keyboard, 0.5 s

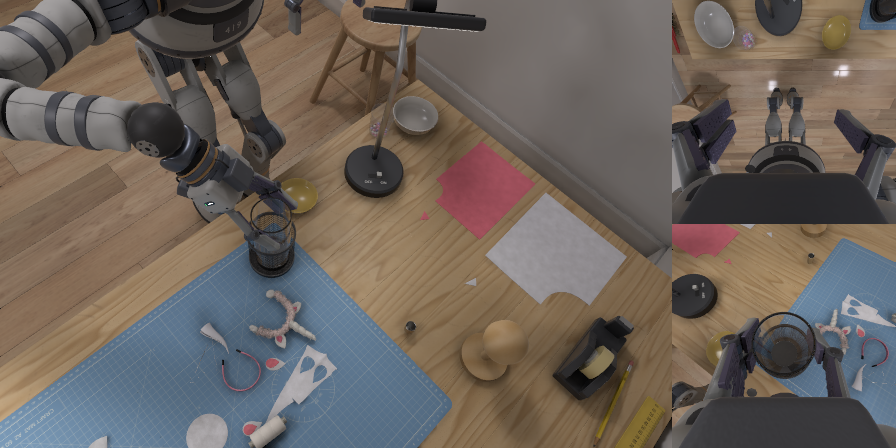R -27 674 375, 66 74 -14, -21 0 -98, 62. L 36 528 687, 0 100 0, -72 0 -69, 120. Camera 808, 9 87 49, 99 -10 0

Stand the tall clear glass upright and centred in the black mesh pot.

R> z21
